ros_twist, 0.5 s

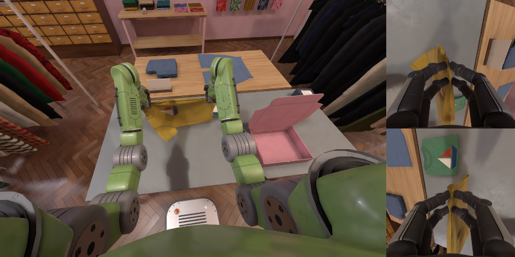R 654 -177 249, 36 1 -93, -93 -1 -36, 1, tips 18 -5 147, 18 12 146, -18 8 146, -18 -8 147. L 653 189 251, 36 0 -93, 93 0 36, 1, tips 19 3 147, 18 -14 146, -18 -10 147, -18 7 147. Base. Camera 106 -9 774, 55 -7 -83, -12 -99 0

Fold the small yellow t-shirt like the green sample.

right_twist: {linear: {x: 0.038, y: 0.001, z: 0.115}, angular: {x: 0.01, y: -0.20, z: 0.00}}
right_gripper: {position: 0.000}
right_thumb: {thumb_x: 0.000, thumb_y: 0.000, thumb_z: 0.000}
right_index: {index_x: 0.000, index_y: 0.000, index_z: 0.000}
right_middle: {middle_x: 0.000, middle_y: 0.000, middle_z: 0.000}
right_ring: {ring_x: 0.000, ring_y: 0.000, ring_z: 0.000}
left_twist: {linear: {x: 0.037, y: 0.000, z: 0.114}, angular: {x: 0.00, y: -0.20, z: 0.00}}
left_gripper: {position: 0.000}
left_thumb: {thumb_x: 0.000, thumb_y: 0.000, thumb_z: 0.000}
left_index: {index_x: 0.000, index_y: 0.000, index_z: 0.000}
left_middle: {middle_x: 0.000, middle_y: 0.000, middle_z: 0.000}
left_ring: {ring_x: 0.000, ring_y: 0.000, ring_z: 0.000}
cmd_vel: {linear: {x: 0.000, y: 0.000}, angular: {z: 0.000}}
